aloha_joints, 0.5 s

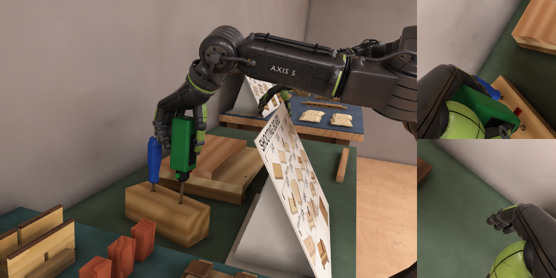R joints 80 86 -93 119 50 -57 60, 437 -398 142, 0 -1 -100, 98 -21 1, 96, tips 15 -12 123, 21 106 124, 4 106 125, -12 107 121, -29 104 102. L joints 73 52 -61 60 93 -68 -38, 609 384 196, 2 4 -100, -78 63 1, 34, tips 28 -22 124, 19 -73 126, 3 -69 125, -13 -64 123, -28 -67 110. Torso joints 445. Base. Camera 435 1088 408, 17 -95 -26, -98 -19 7
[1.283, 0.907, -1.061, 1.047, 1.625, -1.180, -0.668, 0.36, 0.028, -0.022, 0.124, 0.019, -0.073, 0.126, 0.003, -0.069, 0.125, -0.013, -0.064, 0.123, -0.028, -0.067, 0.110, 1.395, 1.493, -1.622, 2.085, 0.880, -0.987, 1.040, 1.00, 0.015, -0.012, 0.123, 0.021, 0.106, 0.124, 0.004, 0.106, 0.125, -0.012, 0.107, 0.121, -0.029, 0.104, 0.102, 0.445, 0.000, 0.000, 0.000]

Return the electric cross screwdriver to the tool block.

[1.233, 0.906, -1.055, 1.047, 1.626, -1.136, -0.687, 0.22, 0.021, -0.038, 0.121, 0.020, -0.061, 0.124, 0.003, -0.064, 0.123, -0.013, -0.061, 0.120, -0.027, -0.066, 0.110, 1.396, 1.496, -1.621, 2.090, 0.880, -0.988, 1.041, 1.00, 0.015, -0.012, 0.123, 0.021, 0.106, 0.124, 0.004, 0.106, 0.126, -0.012, 0.107, 0.121, -0.028, 0.104, 0.103, 0.445, 0.000, 0.000, 0.001]
